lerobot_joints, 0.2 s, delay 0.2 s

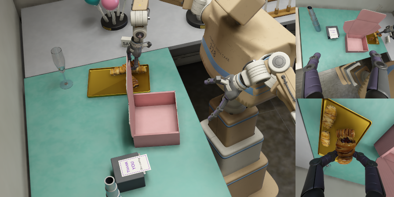R joints 106 54 -112 121 -80 -13 67, 374 -384 157, 22 -16 -96, 6 99 -15, 26, tips 0 -22 146, 0 21 146. L joints 124 67 -55 139 -84 34 -110, 307 239 452, 48 -47 -74, -42 -87 27, 126, tips 0 75 146, 0 -74 147. Torso joints 609. Base. Camera 902 1130 1628, -25 -63 -73, -90 44 -7
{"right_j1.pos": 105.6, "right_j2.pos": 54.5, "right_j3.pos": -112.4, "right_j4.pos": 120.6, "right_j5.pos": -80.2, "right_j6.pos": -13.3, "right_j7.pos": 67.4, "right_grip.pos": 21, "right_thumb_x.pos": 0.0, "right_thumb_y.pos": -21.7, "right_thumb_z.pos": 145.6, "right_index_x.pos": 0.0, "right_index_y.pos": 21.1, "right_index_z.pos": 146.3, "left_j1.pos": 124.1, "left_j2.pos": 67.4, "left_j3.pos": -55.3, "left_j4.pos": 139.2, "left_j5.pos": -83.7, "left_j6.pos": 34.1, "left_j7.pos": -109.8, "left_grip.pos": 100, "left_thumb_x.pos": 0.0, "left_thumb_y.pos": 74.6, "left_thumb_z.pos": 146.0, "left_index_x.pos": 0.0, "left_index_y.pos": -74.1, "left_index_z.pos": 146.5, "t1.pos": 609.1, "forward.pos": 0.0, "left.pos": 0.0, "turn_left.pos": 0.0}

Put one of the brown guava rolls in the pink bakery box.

{"right_j1.pos": 112.3, "right_j2.pos": 37.6, "right_j3.pos": -121.7, "right_j4.pos": 133.9, "right_j5.pos": -72.3, "right_j6.pos": -11.2, "right_j7.pos": 90.4, "right_grip.pos": 9, "right_thumb_x.pos": 0.0, "right_thumb_y.pos": -19.2, "right_thumb_z.pos": 145.0, "right_index_x.pos": 0.0, "right_index_y.pos": 18.1, "right_index_z.pos": 145.4, "left_j1.pos": 124.1, "left_j2.pos": 67.3, "left_j3.pos": -55.3, "left_j4.pos": 139.1, "left_j5.pos": -83.8, "left_j6.pos": 34.2, "left_j7.pos": -109.9, "left_grip.pos": 100, "left_thumb_x.pos": 0.0, "left_thumb_y.pos": 74.6, "left_thumb_z.pos": 146.0, "left_index_x.pos": 0.0, "left_index_y.pos": -74.1, "left_index_z.pos": 146.5, "t1.pos": 607.8, "forward.pos": 0.2, "left.pos": -0.3, "turn_left.pos": 0.0}
